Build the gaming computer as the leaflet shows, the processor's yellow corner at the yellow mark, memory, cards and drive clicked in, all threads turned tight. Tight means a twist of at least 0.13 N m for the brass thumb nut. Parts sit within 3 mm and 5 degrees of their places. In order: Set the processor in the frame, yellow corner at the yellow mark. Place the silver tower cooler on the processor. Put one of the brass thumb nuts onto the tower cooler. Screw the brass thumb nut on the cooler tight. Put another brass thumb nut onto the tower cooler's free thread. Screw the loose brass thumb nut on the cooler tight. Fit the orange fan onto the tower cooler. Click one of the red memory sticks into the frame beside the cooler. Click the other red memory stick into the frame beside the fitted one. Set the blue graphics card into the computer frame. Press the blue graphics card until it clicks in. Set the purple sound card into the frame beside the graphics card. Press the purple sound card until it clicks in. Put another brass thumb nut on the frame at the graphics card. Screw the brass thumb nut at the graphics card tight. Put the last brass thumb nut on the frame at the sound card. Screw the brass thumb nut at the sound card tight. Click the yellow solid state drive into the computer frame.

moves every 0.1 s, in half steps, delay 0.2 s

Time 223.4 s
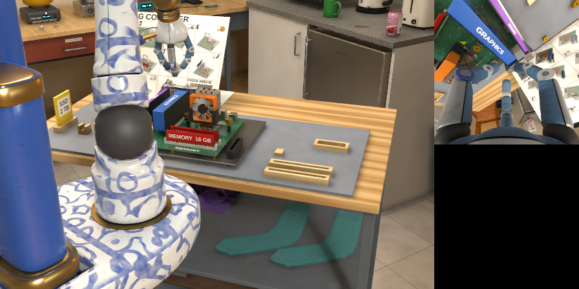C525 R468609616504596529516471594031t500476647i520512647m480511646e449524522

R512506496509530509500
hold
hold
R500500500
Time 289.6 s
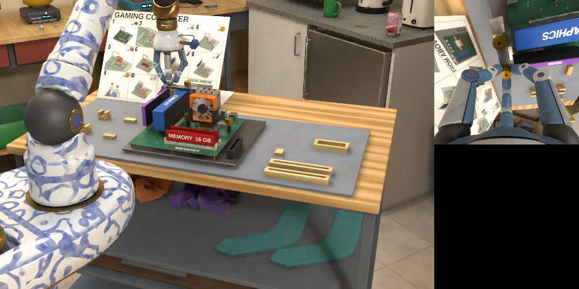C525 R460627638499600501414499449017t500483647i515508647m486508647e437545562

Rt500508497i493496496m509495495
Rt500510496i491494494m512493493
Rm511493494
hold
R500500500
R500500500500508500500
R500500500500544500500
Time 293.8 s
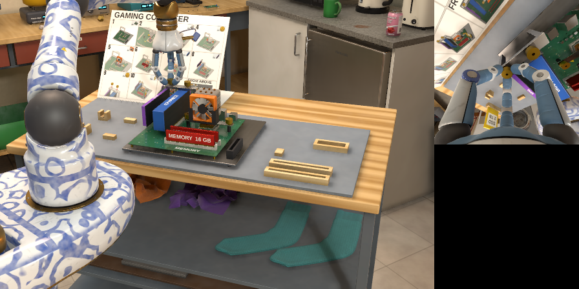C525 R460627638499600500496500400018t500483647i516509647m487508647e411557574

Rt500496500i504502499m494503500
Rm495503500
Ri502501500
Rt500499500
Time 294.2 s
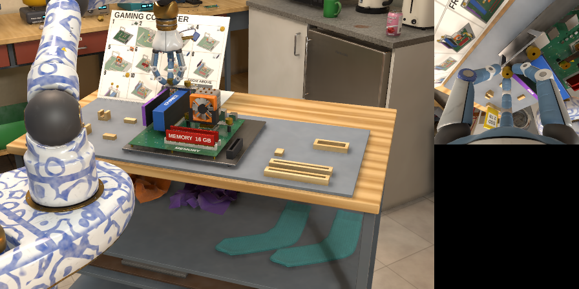C525 R460627638499600500497500400026t500479646i519510646m482510647e411557574

R502498499500474500500
R502498499500426500500
R502498499500392500500
R500500500503382501500
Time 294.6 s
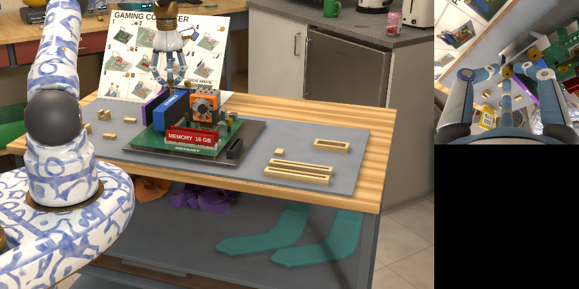C525 R460627638499600500511500401028t500478646i520511646m481511647e411556574

R500498500503380501500e512484489
R501498497502380499500
R500500500500378500500
R500500500500380500500
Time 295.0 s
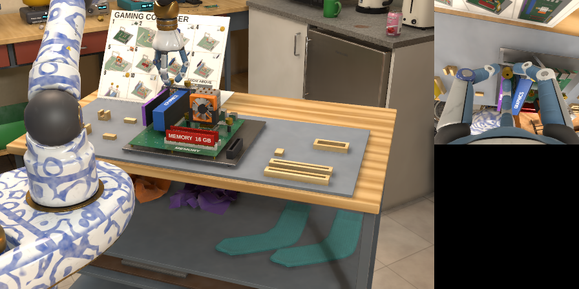C525 R460626638499600501582502443028t500478646i520511646m481511647e415553572

R502498499502380499500
R499500498502380499500e516488492
R500498500500380500500
R501500502500380500500
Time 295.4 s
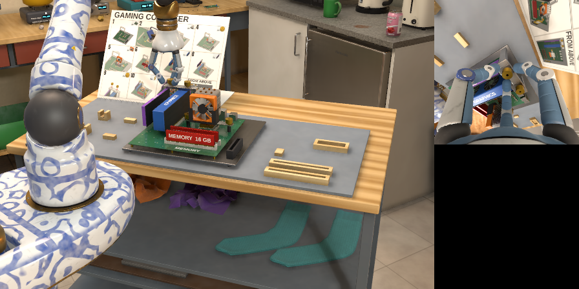C525 R460626638499600501596501527028t500478646i520511646m481511647e419550569

R500500500500380500500
R499500498500380500500
R500500500500380500500e517494494
R502498499502380499500
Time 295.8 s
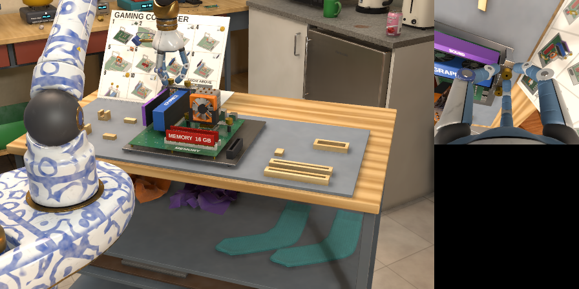C525 R460627638499600501540500592028t500478646i520511646m481511647e423548567

R500498500500378500500
R502500499500380500500
R500502500500382500500
R499500498500380500500
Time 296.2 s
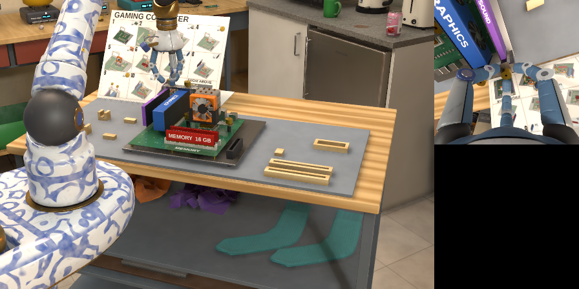C525 R460626638499600501446499584028t500478646i520511646m481511647e428546565

R500498500502380499500e517496494
R501500502502380499500
R500500500500380500500
R499500498500380500500
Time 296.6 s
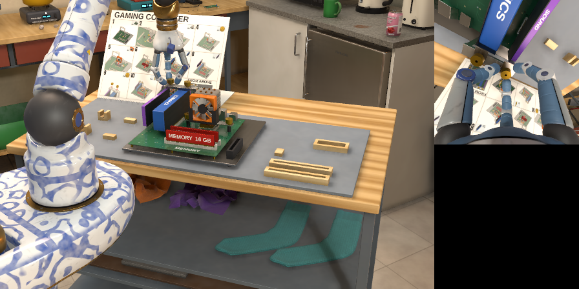C525 R460627638499600501401499512028t500478646i520511646m481511647e433545563

R500500500500408500500
R500498500500450500500
hold
hold
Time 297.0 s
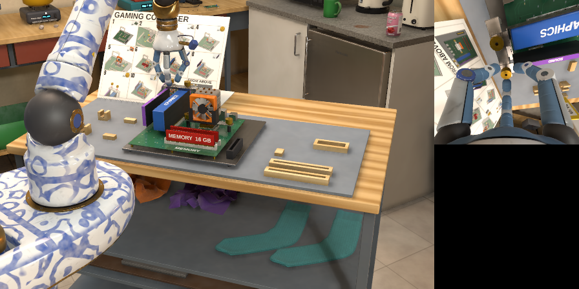C525 R460626638499600501413499450028t500478646i520511646m481511647e436545562

hold
R500502500t500505500i496498500m504497500
R500504500
Rt500505500i496498500m504497500
R500500500500508500500i496498500m505497500
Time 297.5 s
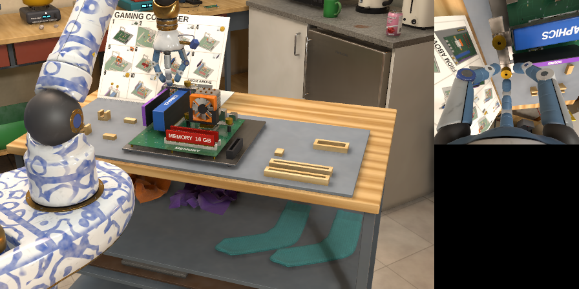C525 R460626638499600501414499449026t500479646i519510646m482511647e436545562

R500500500500546500500t500499500i496498500m505498500
R499500498500586500500i495498500m505497500
R499500498500606500500t500504498i497499498m503498498e475500508
R502500499500610500500t500508497i492496495m508495495
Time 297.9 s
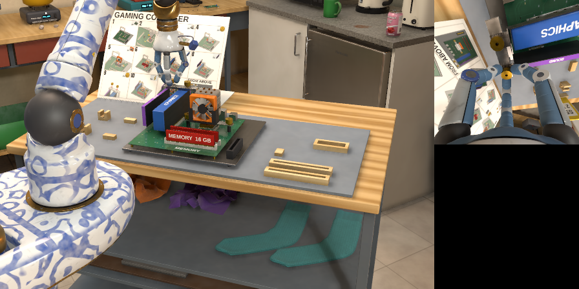C525 R460627638499600501405499470017t500482647i515508647m487508647e435545563

R503500501500612500500t500512495i488494493m512491492
R502498499498610501500t500512495i488493493m513490491
R500498500498610501500
R499498498500610500500m512489492
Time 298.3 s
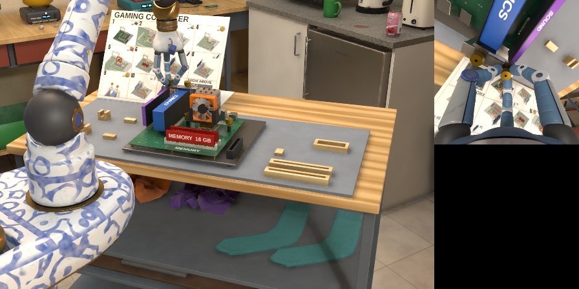C525 R460627638499600501412498548014t500484646i512507646m489509646e430545565

R499498498500610500500e475504508
R499498498500612500500m511489492
R499498498500612500500
R499496498500610500500
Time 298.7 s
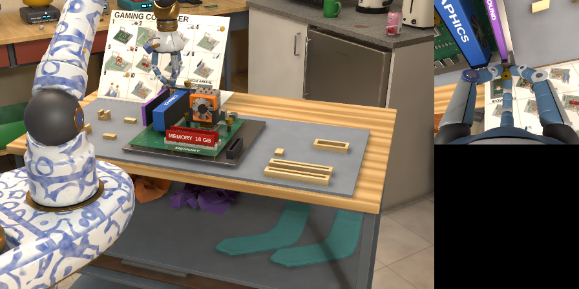C525 R460627638499600501464499593013t500484646i512508646m489509646e427546566

R499496498498610501500
R499498498499612503500
R498498496500612500500e478510509
R496496497500612500500
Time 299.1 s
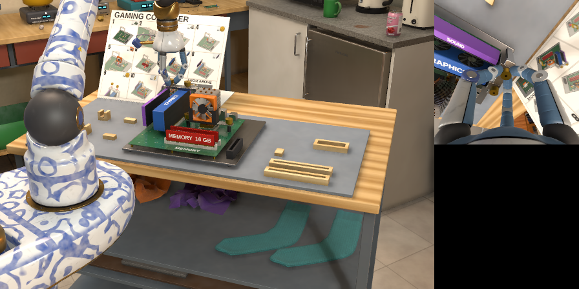C525 R460627639499600501544500590013t500484646i512508646m489509646e423548568

R496496497500612500500
R496496497500612500500
R497496499500610500500
R497496499500610500500e479514511
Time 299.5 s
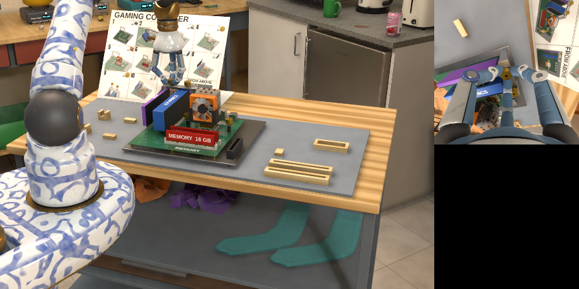C525 R460627638499600501596501529014t500485646i512508646m489509646e419550569

R497496499501612502500
R496496500498610501500
R496496500498610501500
R496496500500610500500
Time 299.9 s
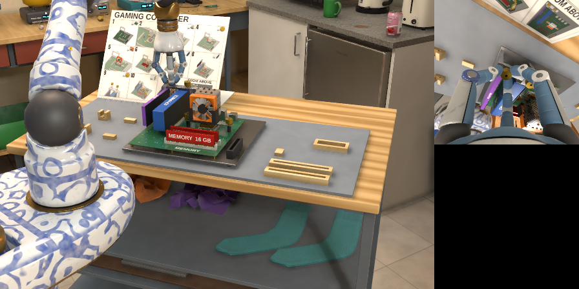C525 R460627638499600501582502442014t500485646i512508646m489509646e415553572

R497496499500610500500m511487492e480516510
R497496499500604500500
R496496502500566500500
R496496502500526500500
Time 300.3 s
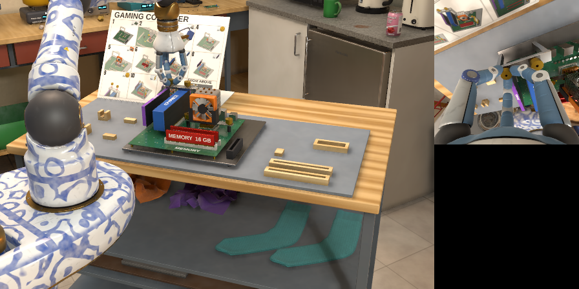C525 R460627638499600501515501401013t500484646i512508646m489509646e411556574

hold
hold
R500500500500500500500
hold
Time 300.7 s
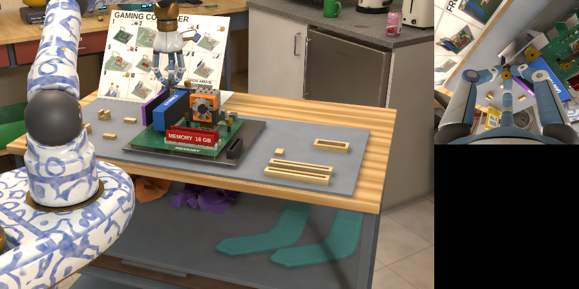C525 R460627638499600501494501400013t500484646i512508646m489509646e411557574

Ri489494494m510488493
hold
R500500500500500500500
hold
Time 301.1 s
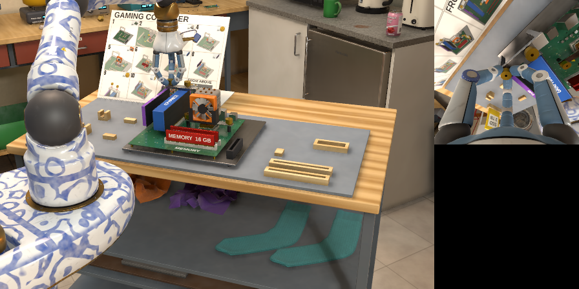C525 R460628638499600501494501400013t500484646i512508646m489509646e411557574

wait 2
Rm510490494
Rt500505498i495497498m505495497
Rt500499500i501500500m500499500
Rm499500500
Rt500499500i501501500m498501500
R500500500t500498500i502501500m498501500
Rt500497500i503502500m497501500
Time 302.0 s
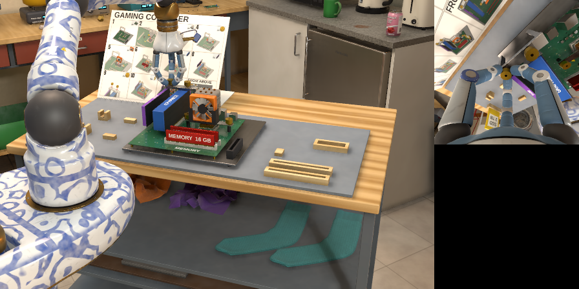C525 R460628638499600501494501400018t500482647i514509646m487510646e411557574

Rt500496500i504502500m493502500
Ri504501500
Rm496501500
hold
R500498500500470500500
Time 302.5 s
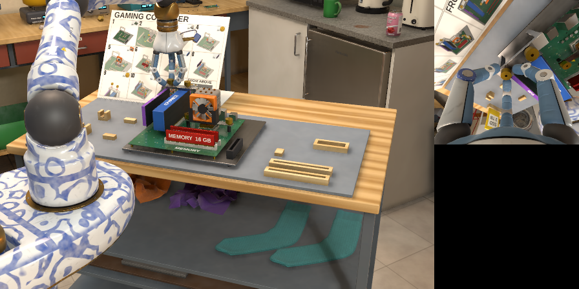C525 R460628638499600501494501400027t500478647i518511646m481512646e411557574

R498496501500424500500
R498494501500398500500
R500496500500390500500
R500498500500388500500e513486491
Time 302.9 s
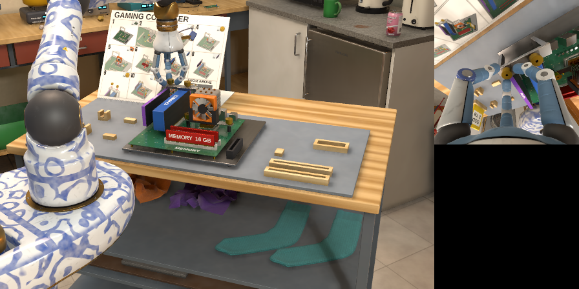C525 R460627638499600500538501407028t500478647i518511646m481511646e413555573

R502500499500388500500
R500500500501390502500
R500498500501388502500
R502498499500390500500e513490491
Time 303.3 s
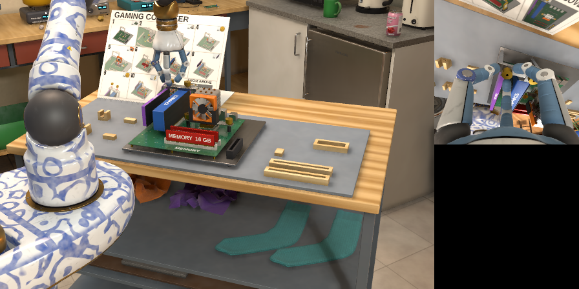C525 R460627638499600500593501464028t500478647i518511646m481511646e416552571

R500500500500388500500
R500500500500388500500
R502498499500388500500
R499500498501388502500
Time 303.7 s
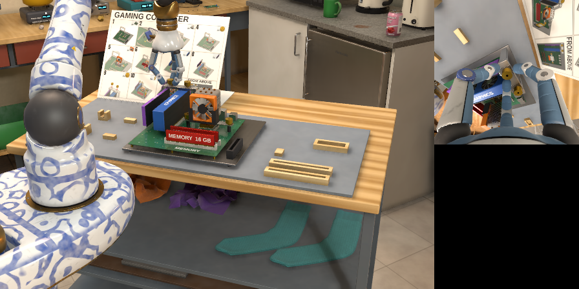C525 R460627638499600500594501534028t500478647i518511646m481511646e419550570

R500500500501388502500e516492492
R500500500500388500500
R500500500500390500500
R500500500500390500500
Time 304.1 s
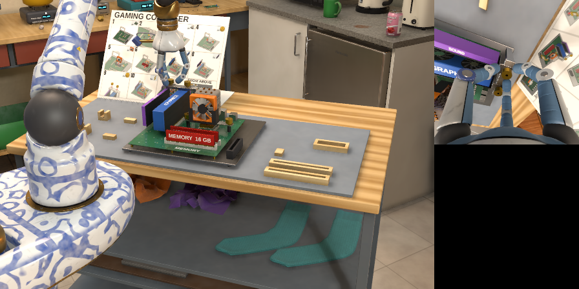C525 R460627638499600500530500595028t500478647i518511646m481511646e424547567

R500500500500390500500
R500500500500390500500
R500498500500390500500
R500498500501390502500e514496493
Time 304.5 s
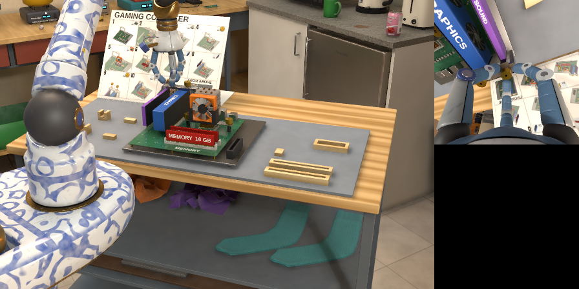C525 R460627638499600500460499592028t500478647i518511646m481511646e427546566

R500500500501388502500
R500500500500388500500
R502500499500390500500
R501500497500388500500
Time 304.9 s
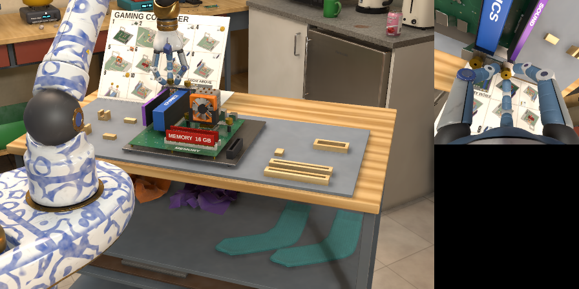C525 R460627638498600500406498535028t500478647i518511646m481511646e431546565

R500500500502390499500
R500498500502416499500
R500498500500462500500
hold
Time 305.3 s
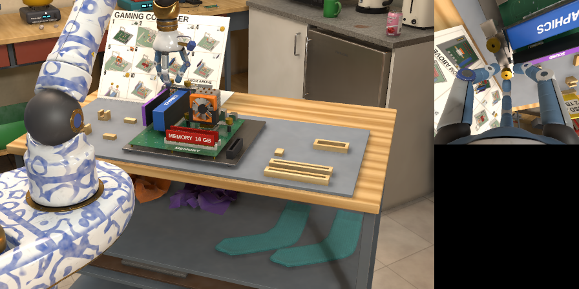C525 R460627638499600501409499458028t500478647i518511646m481511646e436545563

hold
Rt500501500
R499502498t500505500i497498500m504497500
R497504499t500505500
Rt500505500i497498500
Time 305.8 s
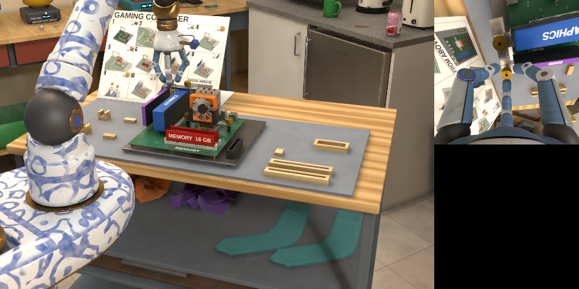C525 R460627638499600500414499450027t500479647i518511646m481511646e437545562

R500500500500508500500t500505500i496498500m504498500
R500500500500548500500t500500499m504498500
R500500500500592500500i496498500m504498500e478502509
R497500499500614500500t500502499i499500500m501500500
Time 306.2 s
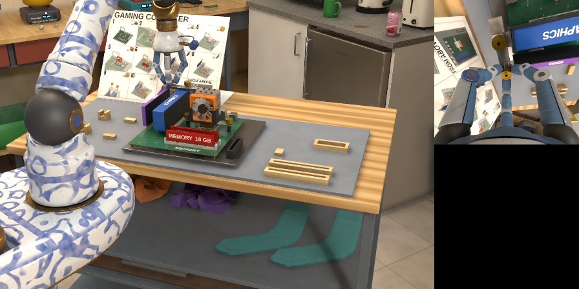C525 R460627638499600501411499455017t500484647i515508646m486508647e436545563

R498500501500622500500t500507498i494498497m505496497
R500500500500620500500t500511496i490495494m510493494
R500500500500620500500t500513494i487493492m513491492
R499498498500622500500
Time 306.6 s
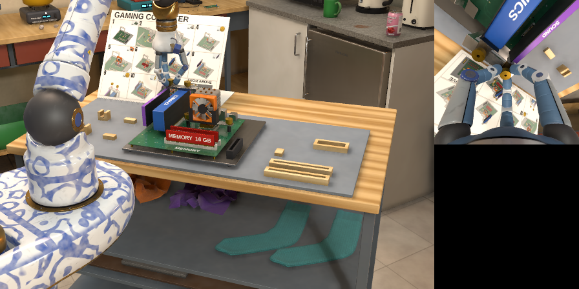C525 R460627638499600501406499535015t500484647i513507646m488508647e431545564

R499498498500620500500i489492494e474508511
R499498498500622500500
R497498499500620500500
R499498498500620500500
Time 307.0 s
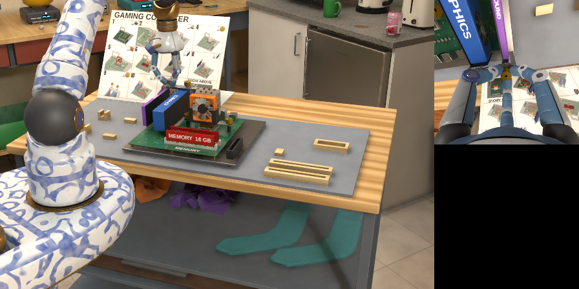C525 R460627638499600501468499595014t500485646i512508646m488509646e426547566

R499498498500622500500
R497498499500618500500
R497498499501620502500e477510512
R497498499501620502500m511490493
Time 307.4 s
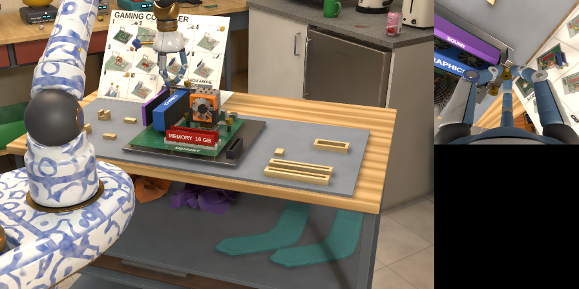C525 R460627638499600500553500585014t500485646i512508646m489509646e422548568

R497498499500620500500
R497498499498622501500
R496498500500618500500i489491493m510488493
R496498500500618500500
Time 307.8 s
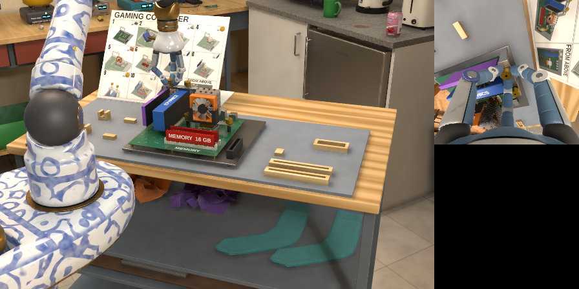C525 R460627638499600501597501524014t500485646i512508646m489510646e419550570

R496498500500620500500e477516512
R496496500500620500500
R496496500500620500500
R496498502500620500500
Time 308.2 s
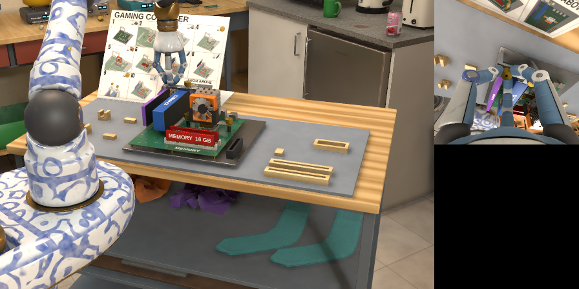C525 R460628638499600501574501432014t500485646i513508646m489510646e414554572

R496496502500612500500
R496496502500570500500
R498496501500528500500m509488493
hold
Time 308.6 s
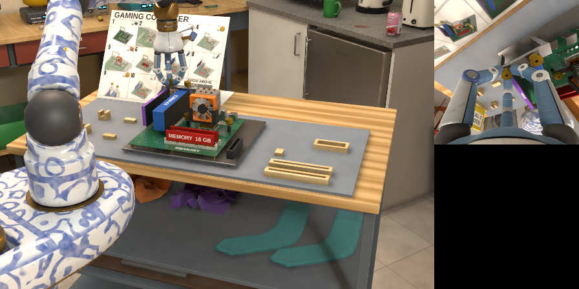C525 R460628638499600501508501400014t500485646i513508646m489509646e411556574

hold
R500500500500500500500
hold
hold
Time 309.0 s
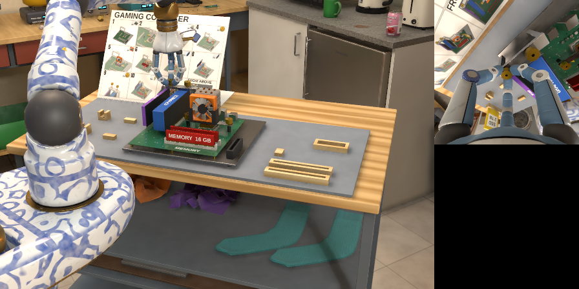C525 R460628638499600500495500400014t500485646i513507646m489509646e411557574

hold
R500500500500500500500
Rt500512495i488492493m508488494
hold
hold
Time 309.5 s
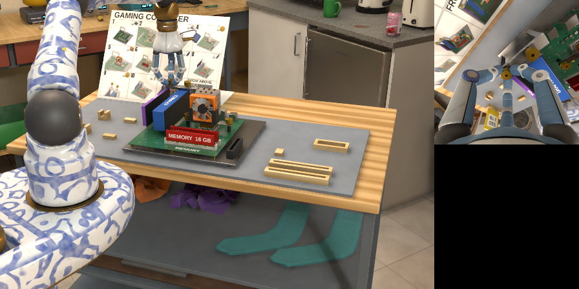C525 R460628638499600500495500400014t500485646i513507646m489509646e411557574

Rt500512494i489492493m509491494
Rt500506497i495496497m504495497
Rt500499500i501500500m500499500
Rm499500500
Rt500498500i501501500m498501500
Rt500498500i502501500m498501500
Rt500497500i503501500m497501500
Rt500496500i504502500m493502500
Rm492502500
